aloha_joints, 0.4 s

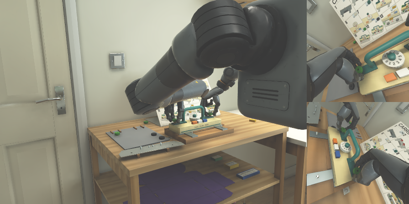R joints 63 71 -76 96 95 -36 -12, 636 -241 77, 0 0 -100, 70 71 -1, 21, tips 17 27 124, 25 65 126, 6 63 125, -13 41 60. L joints 58 22 -65 85 24 -82 80, 638 -33 79, 0 0 -100, -99 -15 0, 25, tips 16 -24 124, 25 -66 125, 6 -64 125, -14 -43 56. Torso joints 676. Base. Camera -252 546 356, 87 -46 -18, -47 -88 -4
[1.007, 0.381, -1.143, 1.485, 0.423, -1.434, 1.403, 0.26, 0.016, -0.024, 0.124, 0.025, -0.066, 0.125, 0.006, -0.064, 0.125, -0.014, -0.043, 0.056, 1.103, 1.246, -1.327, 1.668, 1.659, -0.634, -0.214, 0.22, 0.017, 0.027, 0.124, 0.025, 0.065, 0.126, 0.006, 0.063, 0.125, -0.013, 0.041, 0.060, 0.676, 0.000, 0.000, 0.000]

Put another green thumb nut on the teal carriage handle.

[1.072, 0.144, -1.101, 1.196, 0.380, -1.763, 1.854, 0.22, 0.017, -0.027, 0.123, 0.025, -0.064, 0.124, 0.006, -0.066, 0.124, -0.014, -0.040, 0.067, 1.108, 1.232, -1.319, 1.642, 1.723, -0.657, -0.314, 0.02, 0.019, 0.052, 0.116, 0.024, 0.050, 0.120, 0.006, 0.053, 0.120, -0.013, 0.040, 0.061, 0.677, 0.000, 0.000, 0.000]
